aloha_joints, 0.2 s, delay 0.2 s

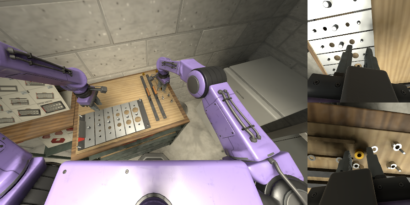R joints 105 -16 9 47 13 -68 94, 629 -64 29, 0 0 -100, -82 -57 0, 34. L joints 159 9 -9 125 0 -39 94, 409 315 130, 0 0 -100, 100 -4 0, 28. Torso joints 789. Base. Head 0 58. Camera 119 0 631, 53 0 -85, 0 -100 0
[2.780, 0.158, -0.156, 2.176, 0.008, -0.677, 1.644, 0.30, 1.836, -0.275, 0.150, 0.814, 0.234, -1.186, 1.638, 0.36, 0.789, 0.000, 0.000, 0.000, -0.002, 1.012]

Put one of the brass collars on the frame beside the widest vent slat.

[2.779, 0.158, -0.156, 2.176, 0.008, -0.677, 1.644, 0.30, 1.836, -0.275, 0.150, 0.810, 0.235, -1.191, 1.639, 0.13, 0.789, 0.000, 0.000, 0.000, -0.003, 1.011]
